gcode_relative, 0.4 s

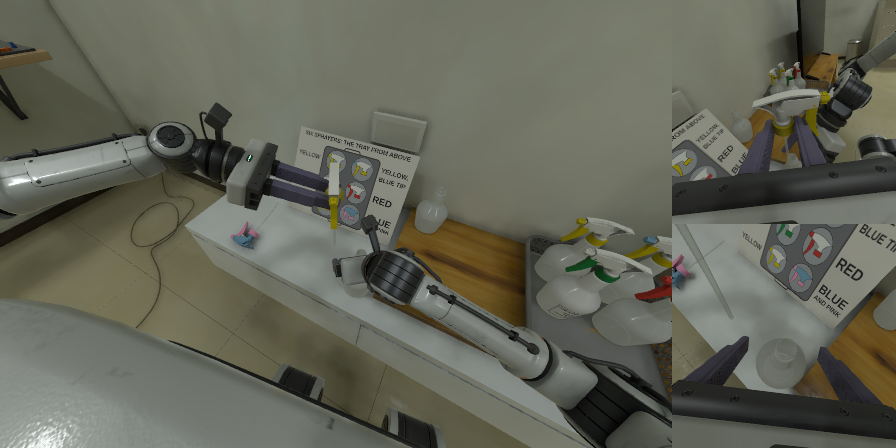R 464 70 505, 55 29 -78, 47 -88 0, 114. L 441 132 725, 27 -90 -35, -96 -29 0, 32. Base. Camera 144 25 999, 63 21 -74, 32 -95 0

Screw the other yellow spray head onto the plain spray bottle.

T1 G91 G1 X0.4 Y-0.6 Z-29.4 A3.9 B-7.3 C-0.3 S113.9
T2 G91 G1 X11.5 Y-31.4 Z-0.2 A-0.3 B0.8 C-0.6 S0.0
